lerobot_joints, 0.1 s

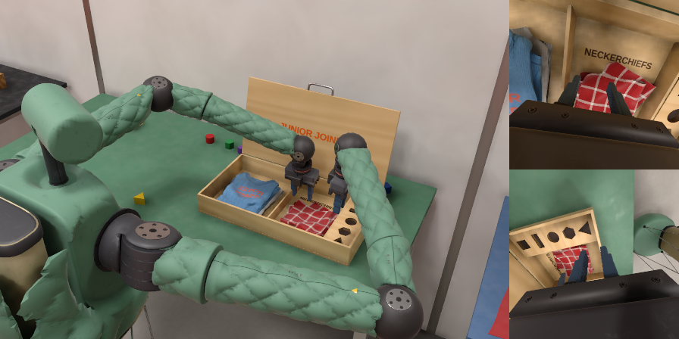R joints 76 78 -66 117 95 -98 -52, 633 -480 212, 0 7 -100, -100 -2 0, 24. L joints 100 -3 -112 75 97 -69 -102, 806 -278 67, 14 0 -99, 2 -100 0, 49. Torso joints 601. Base. Camera -537 -901 1172, 71 43 -56, 52 -85 0
{"right_j1.pos": 76.4, "right_j2.pos": 77.9, "right_j3.pos": -65.7, "right_j4.pos": 116.8, "right_j5.pos": 95.1, "right_j6.pos": -98.5, "right_j7.pos": -52.1, "right_grip.pos": 22, "left_j1.pos": 100.0, "left_j2.pos": -3.4, "left_j3.pos": -111.7, "left_j4.pos": 75.2, "left_j5.pos": 97.2, "left_j6.pos": -69.2, "left_j7.pos": -101.8, "left_grip.pos": 45, "t1.pos": 600.7, "forward.pos": 0.0, "left.pos": 0.0, "turn_left.pos": 0.0}

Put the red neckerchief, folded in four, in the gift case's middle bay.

{"right_j1.pos": 76.4, "right_j2.pos": 77.9, "right_j3.pos": -65.7, "right_j4.pos": 116.8, "right_j5.pos": 95.1, "right_j6.pos": -98.5, "right_j7.pos": -52.1, "right_grip.pos": 22, "left_j1.pos": 98.7, "left_j2.pos": -3.4, "left_j3.pos": -112.2, "left_j4.pos": 75.0, "left_j5.pos": 96.1, "left_j6.pos": -68.6, "left_j7.pos": -101.5, "left_grip.pos": 45, "t1.pos": 600.7, "forward.pos": 0.0, "left.pos": 0.0, "turn_left.pos": 0.0}
